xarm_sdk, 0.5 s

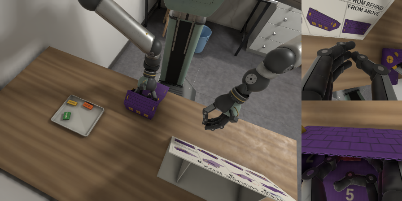R 539 -93 827, 61 0 -79, -2 -100 -1, 39, tips 0 -31 145, 23 27 147, 0 25 149, -23 -21 98. L 612 200 958, 38 -34 -86, -15 -94 30, 0, tips 0 8 145, 23 -2 146, 0 -7 148, -23 -5 146. Camera 942 29 1577, -50 -10 -86, -28 96 5
right.set_servo_cartesian([539.3, -92.6, 827.4, -179.5, -37.4, -1.2])
right.set_gripper_position(261)
right.move_thumb(0.0, -31.2, 145.0)
right.move_index(23.0, 26.5, 146.6)
right.move_middle(0.0, 25.2, 148.5)
right.move_ring(-23.0, -21.5, 97.5)
left.set_servo_cartesian([612.1, 200.2, 958.2, 160.7, -23.9, -0.7])
left.set_gripper_position(0)
left.move_thumb(0.0, 7.6, 144.8)
left.move_index(23.0, -2.4, 146.0)
left.move_middle(0.0, -6.9, 147.5)
left.move_ring(-23.0, -5.2, 145.7)

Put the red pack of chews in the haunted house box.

right.set_servo_cartesian([542.9, -92.0, 821.4, -179.3, -37.5, -1.3])
right.set_gripper_position(163)
right.move_thumb(0.0, -33.6, 144.6)
right.move_index(23.0, 26.6, 146.4)
right.move_middle(0.0, 26.2, 147.9)
right.move_ring(-23.0, -21.3, 97.5)
left.set_servo_cartesian([611.7, 200.5, 957.9, 160.7, -23.9, -0.7])
left.set_gripper_position(3)
left.move_thumb(0.0, 4.5, 143.6)
left.move_index(23.0, -1.6, 145.6)
left.move_middle(0.0, -3.7, 146.5)
left.move_ring(-23.0, -5.1, 145.6)
